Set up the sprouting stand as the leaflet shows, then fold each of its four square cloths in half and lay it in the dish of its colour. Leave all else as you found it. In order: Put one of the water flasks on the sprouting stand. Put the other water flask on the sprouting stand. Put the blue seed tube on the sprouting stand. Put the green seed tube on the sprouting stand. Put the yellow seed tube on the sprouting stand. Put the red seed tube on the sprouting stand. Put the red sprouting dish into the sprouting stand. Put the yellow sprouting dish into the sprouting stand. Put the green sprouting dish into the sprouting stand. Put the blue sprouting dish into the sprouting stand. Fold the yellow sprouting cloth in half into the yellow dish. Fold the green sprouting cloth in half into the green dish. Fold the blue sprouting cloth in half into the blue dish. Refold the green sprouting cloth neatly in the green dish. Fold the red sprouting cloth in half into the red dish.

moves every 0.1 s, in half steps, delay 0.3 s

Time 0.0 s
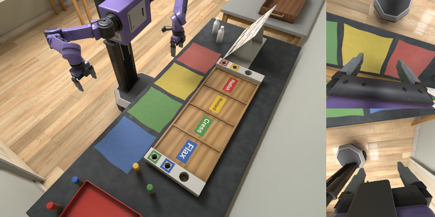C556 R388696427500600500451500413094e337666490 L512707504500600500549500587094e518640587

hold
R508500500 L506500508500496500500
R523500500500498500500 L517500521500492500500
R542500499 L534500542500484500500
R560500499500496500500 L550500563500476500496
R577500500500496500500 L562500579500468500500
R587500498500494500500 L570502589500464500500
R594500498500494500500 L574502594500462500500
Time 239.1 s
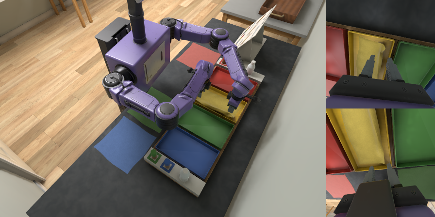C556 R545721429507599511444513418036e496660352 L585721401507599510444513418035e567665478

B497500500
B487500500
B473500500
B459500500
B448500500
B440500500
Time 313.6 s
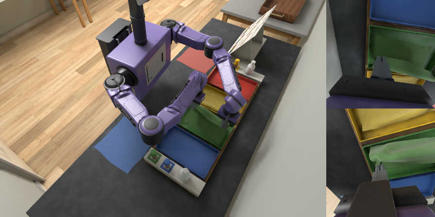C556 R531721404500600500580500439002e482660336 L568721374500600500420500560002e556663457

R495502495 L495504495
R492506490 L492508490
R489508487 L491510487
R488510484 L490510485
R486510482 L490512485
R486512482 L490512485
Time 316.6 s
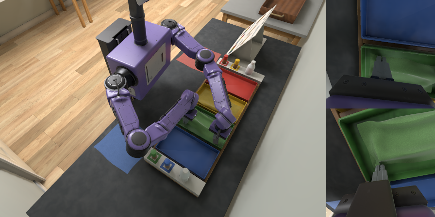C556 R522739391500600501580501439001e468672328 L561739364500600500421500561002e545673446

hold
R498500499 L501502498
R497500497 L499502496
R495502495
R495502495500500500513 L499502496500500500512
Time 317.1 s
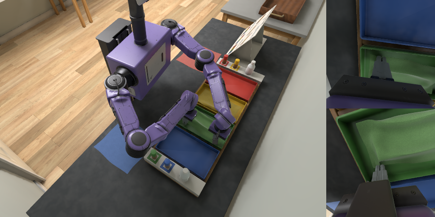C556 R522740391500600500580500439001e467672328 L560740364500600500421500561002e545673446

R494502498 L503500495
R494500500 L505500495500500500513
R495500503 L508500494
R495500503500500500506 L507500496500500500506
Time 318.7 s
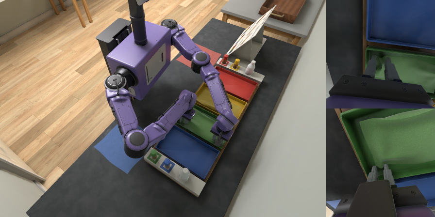C556 R520739391500600501580500440020e466671327 L562739361500600500421500561026e539673442

R500452500e499480498 L500450500
R500450500 L500450500
R499456502 L499454502
R499460502 L499460502
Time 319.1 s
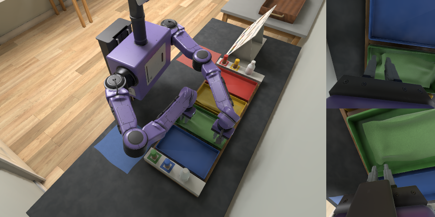C556 R520733391500600501580500439020e466668327 L562733361500600500421500561026e541670442

R499468502 L499468502
R500474500 L500476500
L500484500
hold
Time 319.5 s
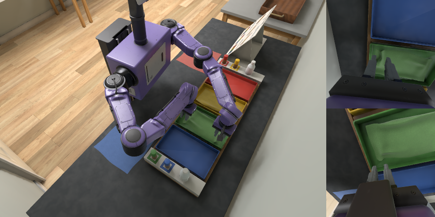C556 R520725391500600501580500440020e465664327 L562725361500600500421500561026e542666443

hold
hold
R501498498500500500503 L499500502500494500503
R497498495 L498498506500486500500
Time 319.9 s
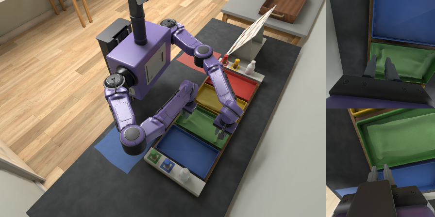C556 R520722391500600501580500440020e465662327 L562722361500600500421500561026e542664443

R495496488 L497496510500474500500
R491494485 L499494512500464500500
R490492483500498500500 L496492514500458500500
R491492481500498500504 L496492515500454500503
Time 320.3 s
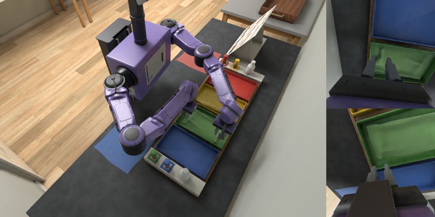C556 R520722390500600501580500440023e465662327 L562722362500600500418500557029e542664443

R491492481 L495492517500452500500
R489494478500498500500e477508494 L497492518500450500500
R489494480 L497492518500450500500
R489494478500498500503 L495492517500450500503
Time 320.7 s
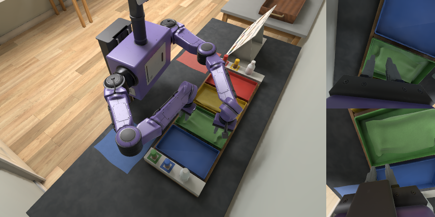C556 R518721387500600501580500440027e462661326 L562721364500600500407500537032e546663446

R489492478 L496492515500450500500
R489492478498498499500 L493492517500450500500
R489492480 L495492517500450500500
R489492480498498501504 L493492517500452500503
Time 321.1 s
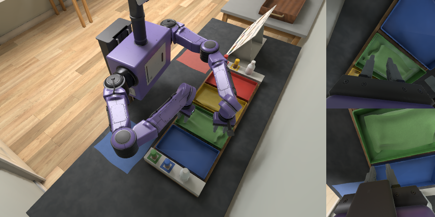C556 R516720384500600501581500441030e457662325 L561719367500600500400500510035e550663450

R489492478499498502500 L493492517502450501500
R489492478 L492492516502450501500
R489492478500498500500 L489494518502450501500e513508514
R489494478500498500503 L489494518500452500500
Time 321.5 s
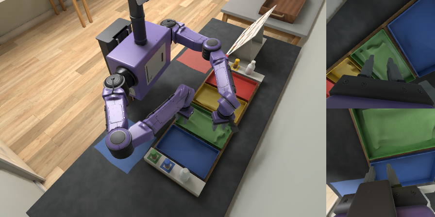C556 R515718381500600500581500442034e453661324 L560718369501600499402501482038e553662453

R491494479 L487494517500452500500
R491494479500498500500 L487494517500450500500
R489494478500498500500 L485494519500450500500
R489494478 L485496519500450500500
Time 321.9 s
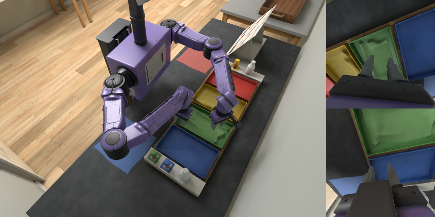C556 R513717377500600500582500443037e449661323 L559717372500600500411500455038e555663456

R489494478500498500500 L483494518500450500500
R489494480500498500503 L481496518499450502500
R489496478 L480494520500450500500
R489496478500498500500 L478496519500452500500
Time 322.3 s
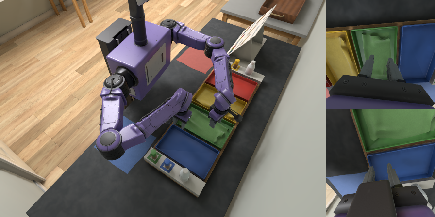C556 R511716373500600500582500443037e445661322 L556716375501600500427500432038e558664459

R490496477 L476494519500452500500
R489496478498498501500 L476496519500452500500
R489496478 L475496518501450502500
R489498478500498500500 L475498518501450502500
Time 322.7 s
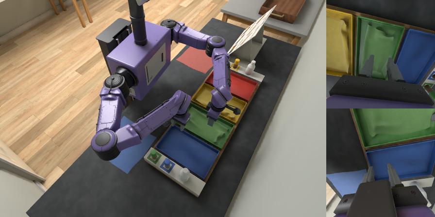C556 R510716370500600500583500444040e441661322 L553715378501600500448500414038e560665461

R489498478500498500500 L476496519500450500500
R490498477 L475498516500450500500
R489498478500498500500 L473496516500450500500
R491498479 L473498516500450500500
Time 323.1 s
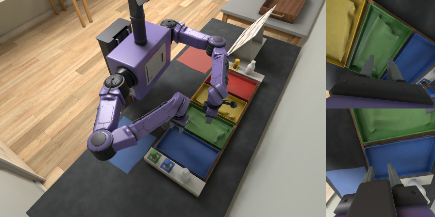C556 R508715367500600500584500445040e437662322 L549715381500600500474500403038e561667463

R491498479500498500500 L473498516502450501500
R491498479 L471498515502452501500
R490498477 L467498514500452500500
R490498477500498500500 L465498515500450500500
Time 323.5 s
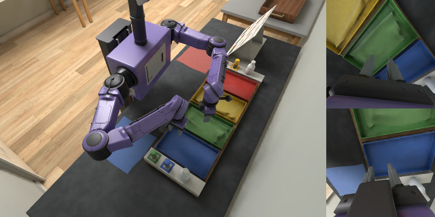C556 R506715363500600500584500446040e433662322 L545714383500600500502500400038e562668465

R490498477 L465498515500450500500e498524499
R489498478 L465498514500450500500
R489498478500498500500 L464500511500452500500
R489498478 L464500511500452500500
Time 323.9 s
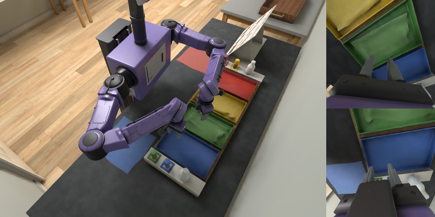C556 R505714359500600500585500447040e429662323 L540714386500600500529500404038e562671466

R489498478 L462500511500450500500
R489498478 L462498511500450500500
R489498478498498501500 L461500513501450502500
R491498479 L464500511499452502500
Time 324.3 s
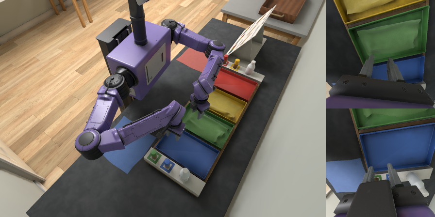C556 R503714356500600500585500448040e426663323 L534714388500600500554500416038e562674465

R491498479 L466500510500456500500
R493498481500498500500 L471500509500462500500
R493498486 L476500506502470501500
R496498491 L482500504500478500500
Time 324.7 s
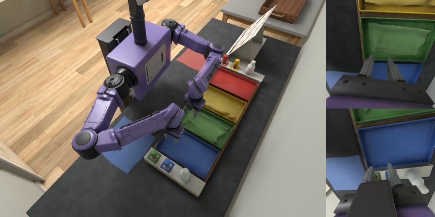C556 R501714352500600500586500448040e423663324 L528714389500600500576500435038e561678465

L491500504500486500500
hold
R500500500
L500500500
